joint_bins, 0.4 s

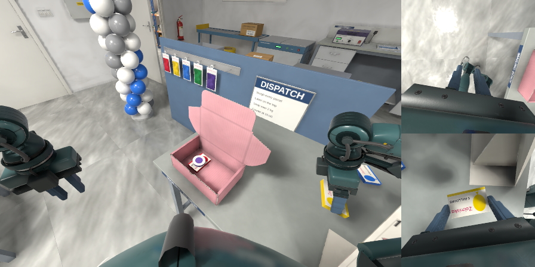R joints 103 86 -113 131 -98 102 -10, 268 -396 960, -22 -26 -94, -82 57 3, 87. L joints 82 77 -81 130 -90 93 -102, 332 300 992, -1 0 -100, 42 -91 -1, 28. Torso joints 424. Base. Head -6 42. Camera 112 -9 1358, 74 -8 -67, -11 -99 0

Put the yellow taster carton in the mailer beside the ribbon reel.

125 67 146 148 141 122 142 185 128 128 128 128 128 128 128 64 128 128 128 128 128 128
